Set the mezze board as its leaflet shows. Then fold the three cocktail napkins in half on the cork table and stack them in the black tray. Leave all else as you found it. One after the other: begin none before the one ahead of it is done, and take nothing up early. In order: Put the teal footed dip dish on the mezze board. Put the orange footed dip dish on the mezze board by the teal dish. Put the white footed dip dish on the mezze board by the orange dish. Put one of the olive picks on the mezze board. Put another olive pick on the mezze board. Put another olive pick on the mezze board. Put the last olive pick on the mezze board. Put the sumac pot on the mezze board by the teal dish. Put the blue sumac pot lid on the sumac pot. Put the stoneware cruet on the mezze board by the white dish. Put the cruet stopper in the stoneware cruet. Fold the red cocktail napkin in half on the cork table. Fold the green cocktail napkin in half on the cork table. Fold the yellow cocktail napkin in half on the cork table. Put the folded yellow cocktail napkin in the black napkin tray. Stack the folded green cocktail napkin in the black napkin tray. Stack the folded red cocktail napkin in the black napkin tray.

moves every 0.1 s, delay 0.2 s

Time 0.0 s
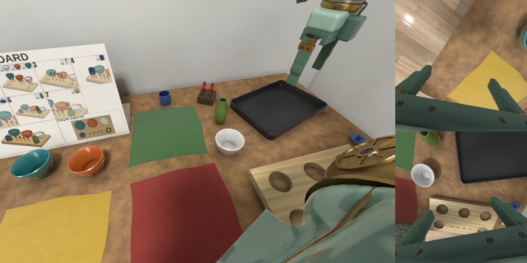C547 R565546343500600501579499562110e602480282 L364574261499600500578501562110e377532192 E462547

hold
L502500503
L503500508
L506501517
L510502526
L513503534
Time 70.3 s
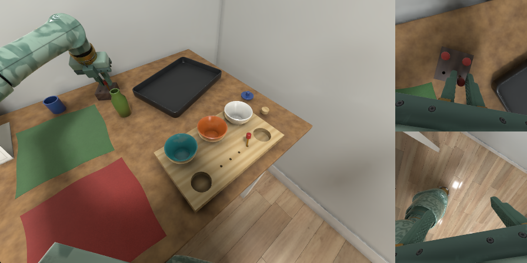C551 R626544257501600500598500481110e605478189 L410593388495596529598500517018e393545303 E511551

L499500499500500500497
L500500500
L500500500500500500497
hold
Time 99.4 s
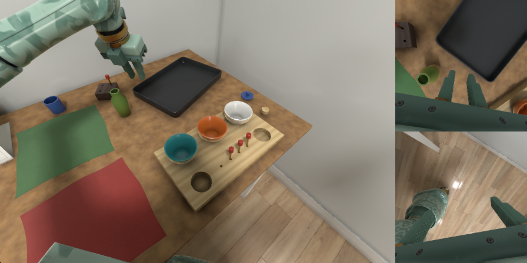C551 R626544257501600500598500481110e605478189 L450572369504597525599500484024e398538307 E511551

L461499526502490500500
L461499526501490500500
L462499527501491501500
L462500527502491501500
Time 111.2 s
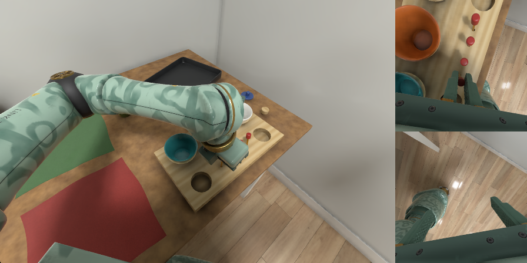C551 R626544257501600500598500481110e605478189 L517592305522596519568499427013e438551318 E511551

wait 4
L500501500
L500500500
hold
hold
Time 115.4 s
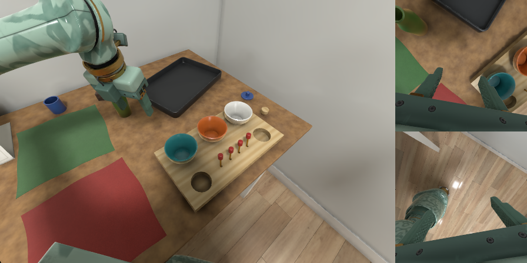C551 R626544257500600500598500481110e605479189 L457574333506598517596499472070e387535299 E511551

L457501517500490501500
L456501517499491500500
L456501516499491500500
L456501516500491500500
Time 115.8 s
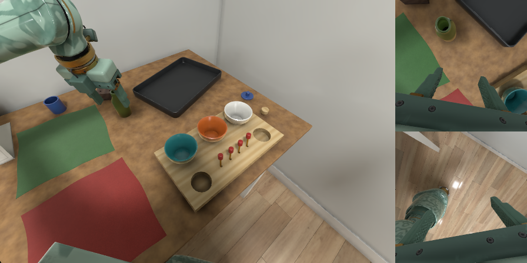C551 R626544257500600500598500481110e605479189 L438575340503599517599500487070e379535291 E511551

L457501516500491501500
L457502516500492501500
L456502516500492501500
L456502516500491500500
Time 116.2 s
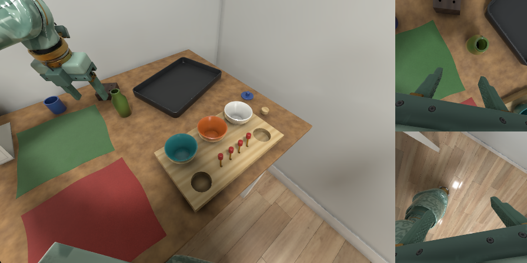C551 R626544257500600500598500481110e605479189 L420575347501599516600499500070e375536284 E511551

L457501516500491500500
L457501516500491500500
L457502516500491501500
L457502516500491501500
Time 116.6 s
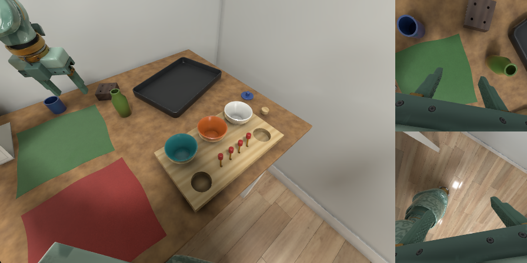C551 R626544257501600500598500481110e605479189 L402576353499599515599499512070e373536281 E511551

L457502516500492501500
L457501517500492500500
L458502517500491500500
L461504515500490501500
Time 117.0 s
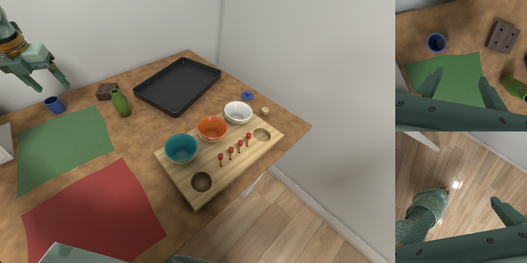C551 R626544257501600500598500481110e605479189 L383577360497599514597499524070e374536283 E511551

L471515511
L483524507501498501500
L493524503
L499517501
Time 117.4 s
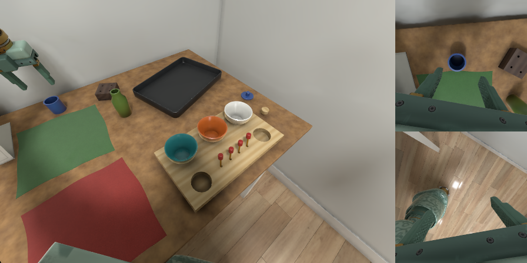C551 R626544257501600500598500481110e605479189 L367580366496599512594499535070e378537288 E511551

L501508500
hold
hold
hold
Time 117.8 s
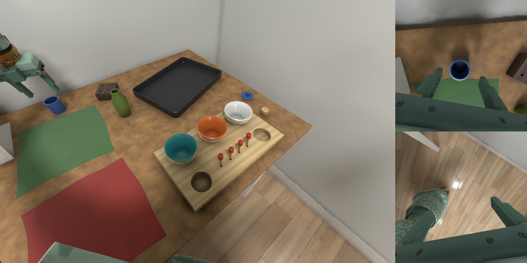C551 R626544257501600500598500481110e605479189 L366588367495599513593500536070e378540288 E511551

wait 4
L500502501
L499505502
L498510502
L497513502
L498516502
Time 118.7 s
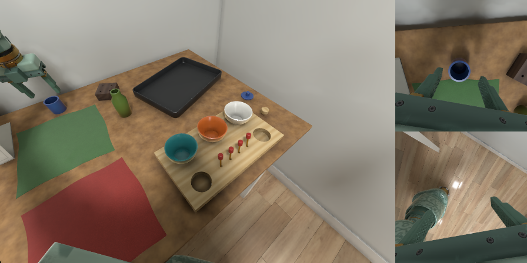C551 R626544257501600500598500481110e605479189 L365589367495599513594500535070e378540289 E511551

L499518501
L499518500
L499516500
L500511500
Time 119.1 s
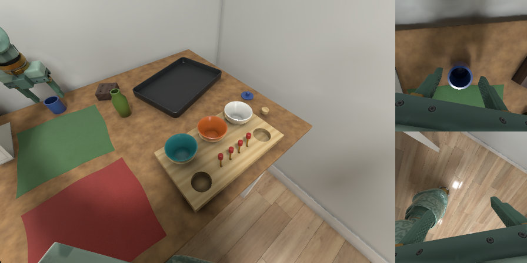C551 R626544257501600500598500481110e605478189 L365595368495599513594500535070e379543290 E511551

L500507499
L500503499
hold
hold
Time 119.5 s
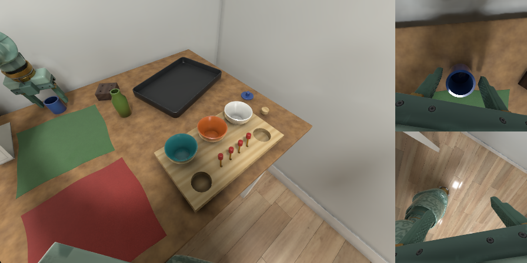C551 R626544257501600500598500481110e605478189 L364601368495599513594500535070e379544290 E511551

L500499500500499500495
hold
L500499500500500500495
hold
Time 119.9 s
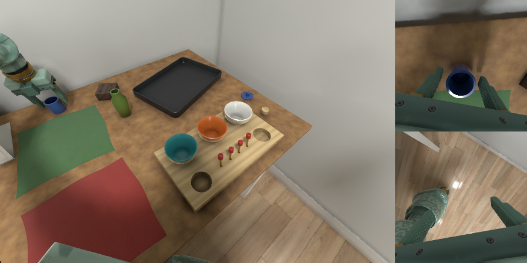C551 R626544257501600500598500481110e605478189 L364601368495599513593500536065e379545290 E511551

L500500499500500500495
L500500499
L500500500500500500495
L500499500
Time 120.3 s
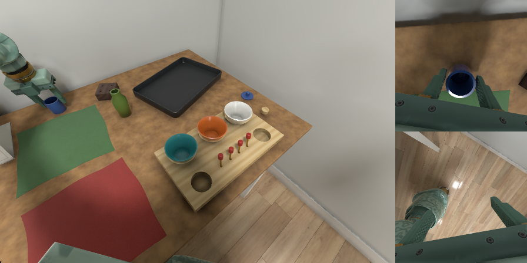C551 R626544257501600500598500481110e605478189 L364601368495599513593500536055e379544290 E511551

L500499500500500500495
hold
L500499499500500500495
hold
hold
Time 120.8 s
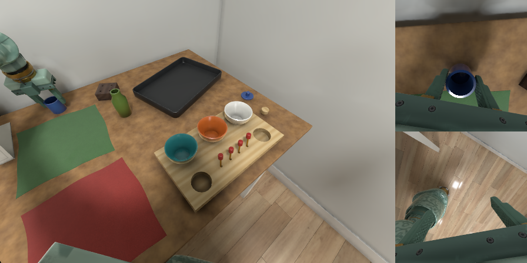C551 R626544257501600500598500481110e605478189 L364601368495599513593500536050e380545290 E511551

hold
L500494500
L500486500
L500475500
L501466499
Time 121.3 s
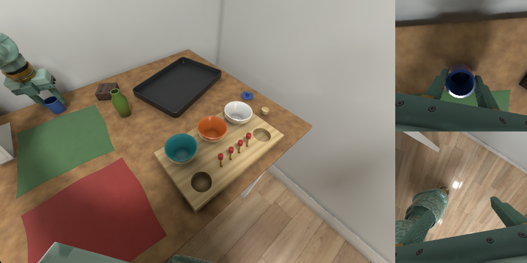C551 R626544257501600500598499481110e605478189 L364600368495599513593500536049e379544290 E511551

L504459498
L508457496
L519463490500502500500
L529473484500504500500
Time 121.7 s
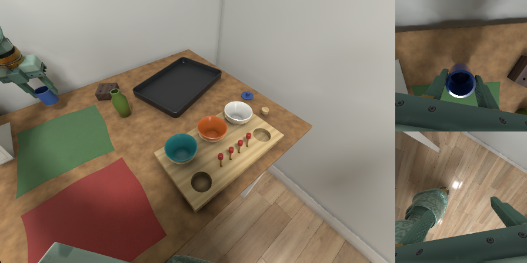C551 R626544257501600500598499481110e605478189 L365587368495599513593500536049e379540290 E511551

L536485479499505500500
L540494477499505500500
L542499477499505499500
L542500477499506499500
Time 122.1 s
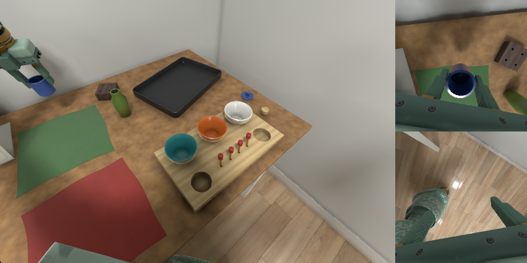C551 R626544257501600500598499481110e605478189 L376576362495599514595500532049e375537284 E511551

L542500477499506499500
L542500477499505499500
L543500477499505499500
L543500477499505499500
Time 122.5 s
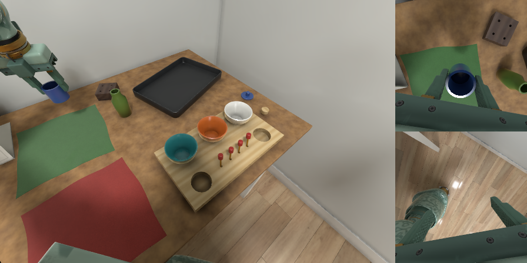C551 R626544257501600500598499481110e605478189 L393575353496599514597501524049e372536279 E511551

L542499477499505499500
L542499477499505499500
L542499476500505499500
L543500477500505500500e506496511
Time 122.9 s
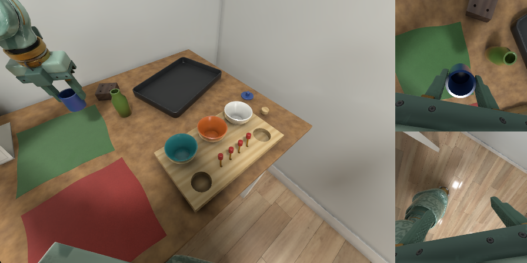C551 R626544257501600500598499481110e605478189 L410575344497599514598500518049e372536279 E511551

L543500477499505500500
L543499477499506499500
L542499476499506499500
L542500476499505499500
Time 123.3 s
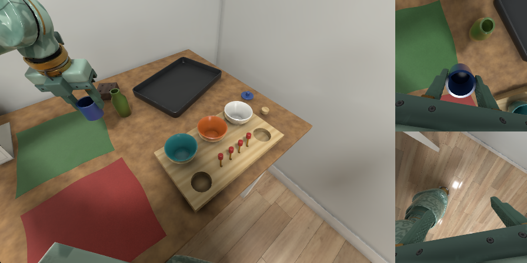C551 R626544257501600500598499481110e605478189 L428574334498599514599501511049e374535283 E511552

L542500477499504500500
L542499478500504500500
L541499478500504500500
L541499477499504499500
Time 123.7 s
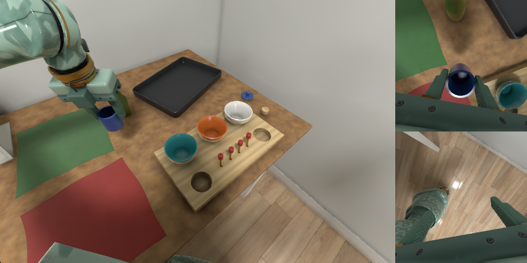C551 R626544257501600500598499481110e605478189 L446574325499599514600500503049e380534292 E511551

L541500477499504499500
L542500477500504499500
L542500477500504500500
L541499477500504500500e543493524
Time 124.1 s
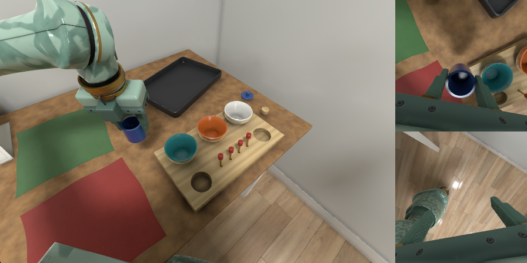C551 R626544257501600500598499481110e605478189 L463574316500599514600500498049e392531303 E511551

L541499477500504499500e545494521
L541499478499504499500e546494518
L541499478499504499500e549493515
L541501478500504499500e549495512
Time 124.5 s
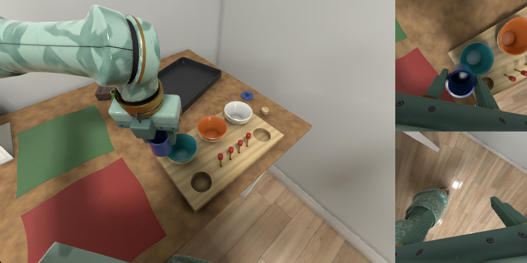C551 R626544257501600500598499481110e605478189 L481575307501599514600501492049e410527314 E511551

L537509479500504499500e545503509
L532518483500504499500e540512506
L520528490e525523504
L508533496e510529502
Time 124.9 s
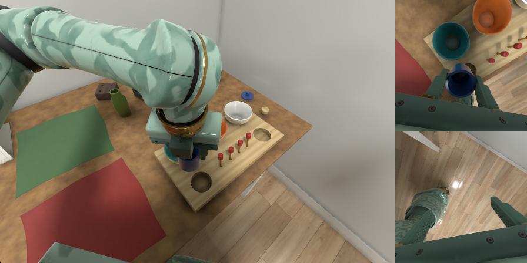C551 R626544257501600500598499481110e604478189 L497576298502599514599500486049e430525319 E511551

L500527499e501525500
L499518499e499517500
L499508500500500500500
hold
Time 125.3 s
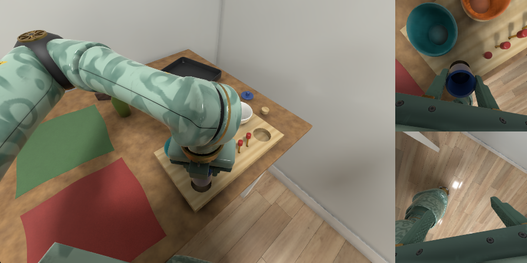C551 R626544257501600500598499481110e605478189 L503588295502599514599500484049e437535320 E511552

L500499500
hold
hold
L500500500
L500502500
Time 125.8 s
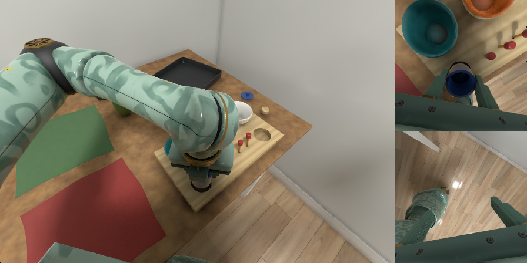C551 R626544257501600500598500481110e605478189 L503590295502599514599500484049e437537320 E511551

L500504499
L500505498
L500506498
L500507499
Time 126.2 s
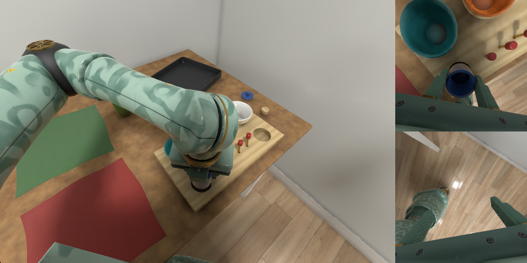C551 R626544257501600500598500481110e605478189 L503591295502599514599500484049e437538320 E511551

L500507500
L500507500
L500507499
L500507499
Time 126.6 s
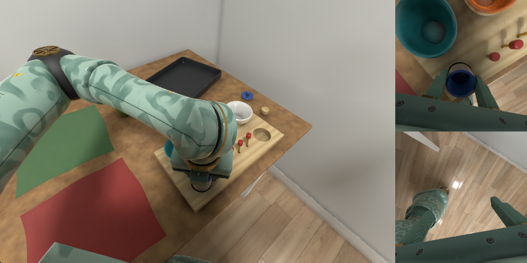C551 R626544257501600500598500481110e605478189 L503594295502599514599500484049e438540320 E511551

L500506500
L500505500
L499504500
L499503499
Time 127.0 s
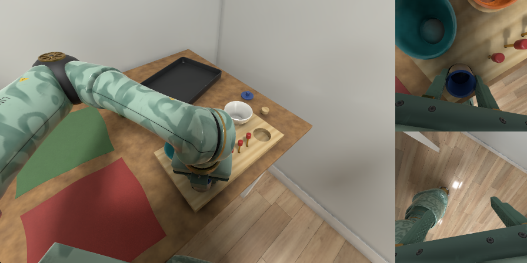C551 R626544257501600500598500481110e605478189 L503597295502599514599500484049e438543320 E511551

hold
hold
L500500499
hold
hold
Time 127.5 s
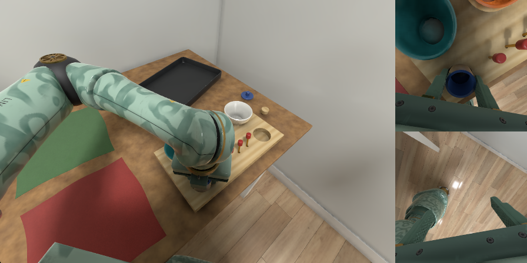C551 R626544257501600500598500481110e605478189 L503598295502599514599500484049e437543320 E511551

hold
L499500500500500500514
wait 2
L500499499
hold
